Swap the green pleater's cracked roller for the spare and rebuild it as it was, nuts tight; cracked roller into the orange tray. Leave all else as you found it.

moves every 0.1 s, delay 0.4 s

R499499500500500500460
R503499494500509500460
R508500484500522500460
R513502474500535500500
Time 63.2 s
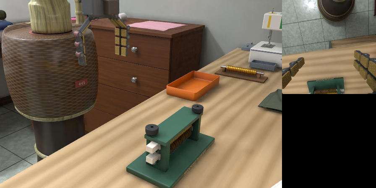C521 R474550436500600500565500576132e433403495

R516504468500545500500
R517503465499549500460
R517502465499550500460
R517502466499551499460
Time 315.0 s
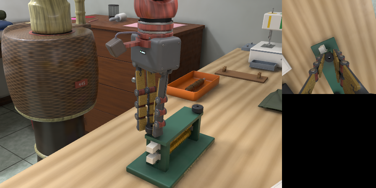C521 R506565373500600500453500588025e457446453

R501499503500557500500
R501499503499557500500
R501499503499557500500
R501499502500557500500
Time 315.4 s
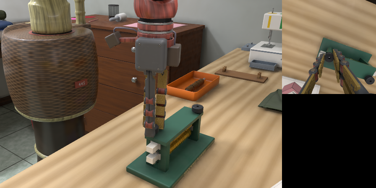C521 R506565373500600500533500594025e457446453

R501499502500557500500
R501499502500557500500
R501499502499557500500
R501499502499557500500
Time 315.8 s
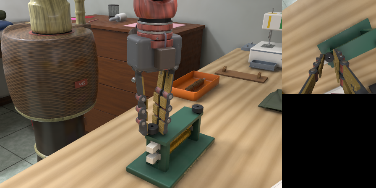C521 R506565373500600500592500539025e457446453

R501499502500557500500
R501499502500557500500
R501499502500557500500
R501499502500557500500
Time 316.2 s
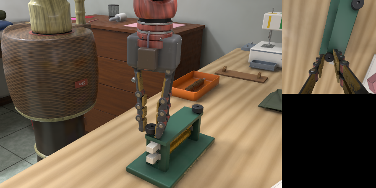C521 R506565373500600500591500458025e457446453

R501499502499557500500
R501499502499557500500
R500499502499557500500
R500499502500554500510
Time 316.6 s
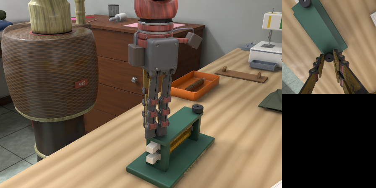C521 R506565374500600500530500405025e457447453

R500499502500536500500
R500499502500512500500
R500499502500481500500
R500498502500457500500
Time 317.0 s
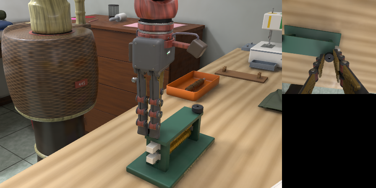C521 R507565373500600500450500414025e457446453

R500497502500446500500
R499497501500443500500
R499498501500443500500
R499498501500443499500
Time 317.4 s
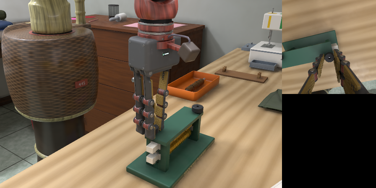C521 R507566374500600500434500425031e457447453

R499498502500443499500
R499498502500444500500
R500498502500444500500
R500498501500443500500
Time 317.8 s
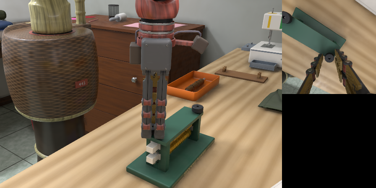C521 R507565374499600500509500400035e457447453

R500498501500443500500
R500497501501443500500
R500497501501443500500
R499498501500444500500
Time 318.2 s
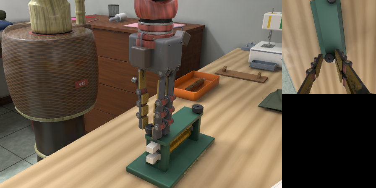C521 R507565374500600500580500440035e457446453

R499499502500444500500
R500498502500443500500
R500498501500443500500
R500498501500443500500
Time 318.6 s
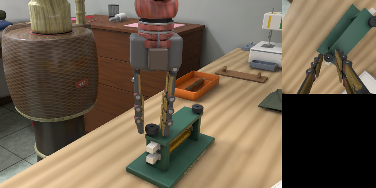C521 R507565373500600500598500520035e457447453

R500498501500444500500
R500498502500444499500
R500498502500443500500
R499498502500443500500
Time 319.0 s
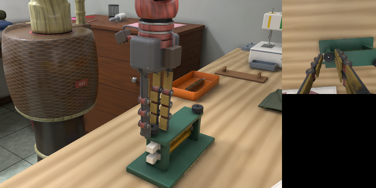C521 R507565374500600500551500586035e457446453

R500498501500443500500
R500498501500444500500
R500498502500444500500
R499498502501443500486
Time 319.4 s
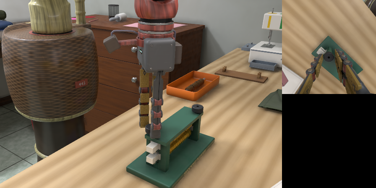C521 R507565374500600500470500595035e457446453

R499498502501443500500
R500498501500447499500
R500498501500467499500
R500497502500488500500
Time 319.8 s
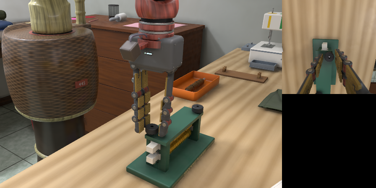C521 R507565374500600500409500542035e457446453

hold
hold
R501498502500500500493
hold
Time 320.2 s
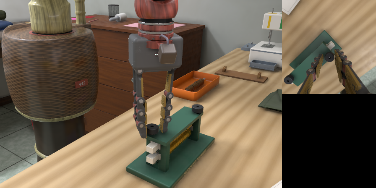C521 R507565374500600500404500473031e457446453

hold
R500498502499524500500
R501498501499547500500
R500498501499556500500
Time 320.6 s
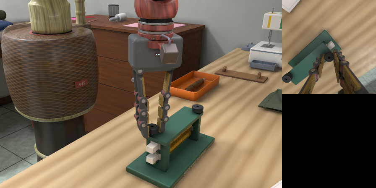C521 R506565374500600500404500471025e457446453

R500498501500556500500
R500498502500557500500
R500498502500557500500
R500498502500556500500
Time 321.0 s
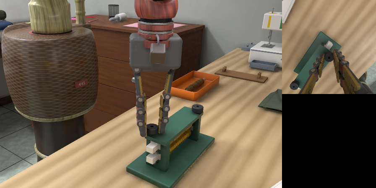C521 R507565374500600500400500504025e457446453

R500498502499556500500
R500498502499556501500
R500498502500556500500
R500498502500557500500
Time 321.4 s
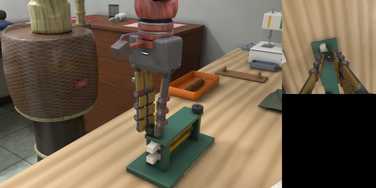C521 R507565373500600500436500577025e457446453

R500498503500557500500
R500498503499556500500
R500498503499556500500
R500498503500556500500
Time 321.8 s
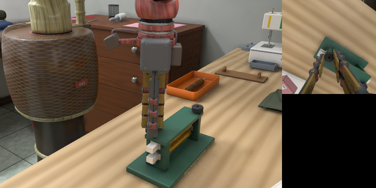C521 R507565373500600500513500599025e457446453

R500498503500557500500
R500498503500557500500
R501498503500556500500
R501498503500556500500
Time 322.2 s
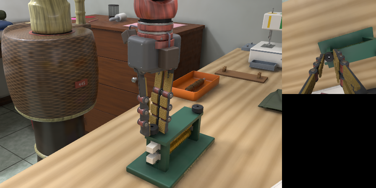C521 R506565373500600499582500557025e457446453

R501498503500556500500
R501498503500556500500
R501498503500557500500
R501498503500557500500
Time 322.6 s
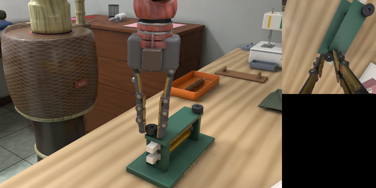C521 R506565373500600500597500478025e457446453

R501498503500556500500
R502498502500556500500
R502498502500556501500
R502498502500557500500
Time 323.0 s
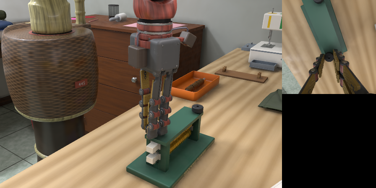C521 R506565373500600500549500413025e457446453

R501498502499553500510
R501498502499535500500
R501498502500512500500
R501498502500483500500
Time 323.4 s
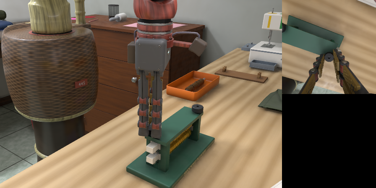C521 R506565373500600500469500405025e457447453

R500498501500460500500
R499498501500450499500
R499498501500448499500
R499498501500448500500
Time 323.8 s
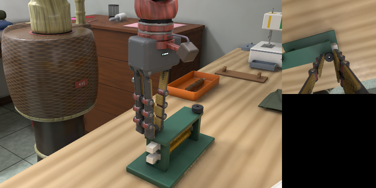C521 R507565374500600500426500433029e457447453

R499498502500448500500
R500498502500448500500
R500498501500448500500
R500497501500448500500
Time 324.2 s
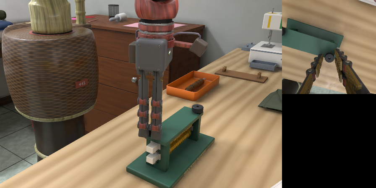C521 R507565374500600500483500401035e457446453

R499498501501448500500
R499498501501448500500
R499498501500448500500
R500498502500447499500
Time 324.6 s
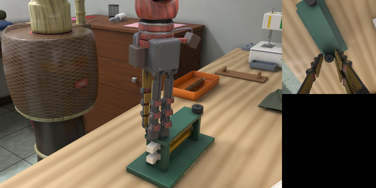C521 R507565374500600500556500417035e457446453

R500498502500447500486
R500498501500448500500
R500498501500452500500
R499498501500469500500
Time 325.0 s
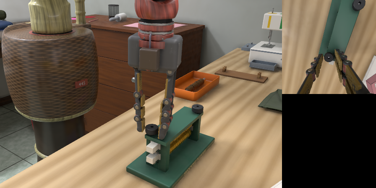C521 R507565373499600500598500480035e457447453

hold
hold
hold
R501498502500500500493
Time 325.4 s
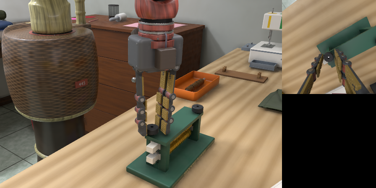C521 R507565373500600500585500552030e457447453

R501498502500500500504
hold
hold
R501498502500520500490
R501498502500539500500
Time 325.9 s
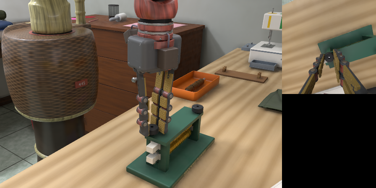C521 R506565373499600500579501561026e457447453

R501498502499547500500
R501498502499548500500
R501498502499549500500
R501498502500549500500
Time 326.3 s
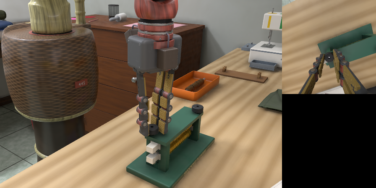C521 R506565373499600500585501552025e457447453

R501498502500548500500
R501498502499548500500
R501498502499549500500
R501498502499547500500
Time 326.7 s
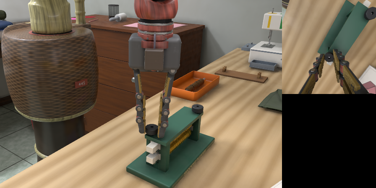C521 R506565373499600500599501486025e457447453

R501498502499539500500
R501498501499531500500
R501498501499527499500
R501498501499526499500
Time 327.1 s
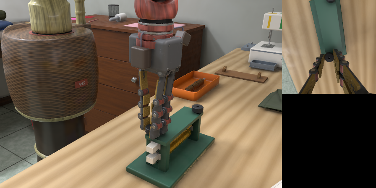C521 R506565373499600500566500425025e457447453

R501498501499526500500
R501498501500525500500
R501498501500520500500
R500498501500494500500
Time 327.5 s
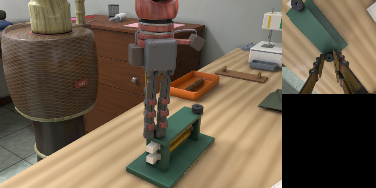C521 R506565373499600500523500403025e457447453

hold
hold
hold
hold
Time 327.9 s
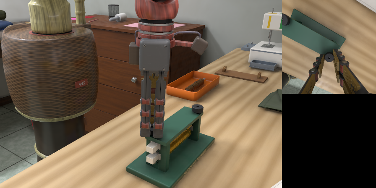C521 R506565374499600500491500400025e457447453

R500498501500500500517
hold
hold
hold
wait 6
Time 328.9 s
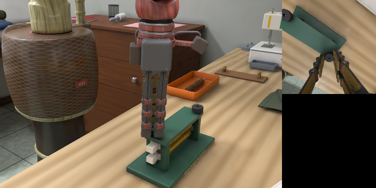C521 R506565374499600500502500400025e457447453

R499495502
R499485502499500499500
R499474503499500499540
R497461506499500499540
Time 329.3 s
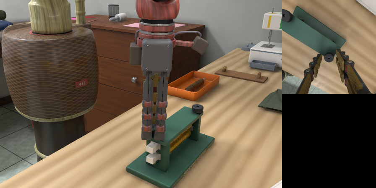C521 R507565373499600500502500400042e457447453

R494456512500500500540
R489456519500500500540
R484462526501500500540
R482466530501500500540
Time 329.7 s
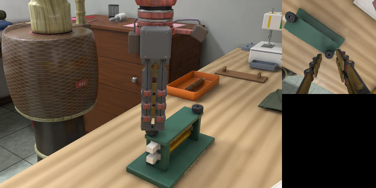C521 R506558374500600499502499400042e456443454

R483470529500500500540
R486476523500500501540
R491484516501500501540
R496492508501500501540
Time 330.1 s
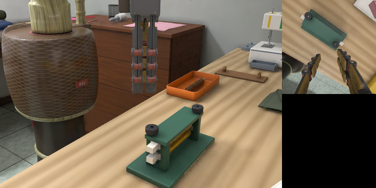C521 R501542382501600499502499400053e451429463

R499497502501500500540
R500498500501500500540
R499498501
hold
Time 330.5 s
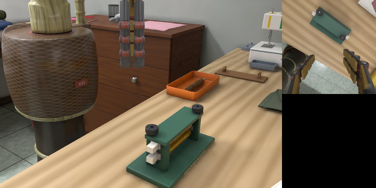C521 R496533391500600499502499400088e445419472

hold
hold
hold
hold
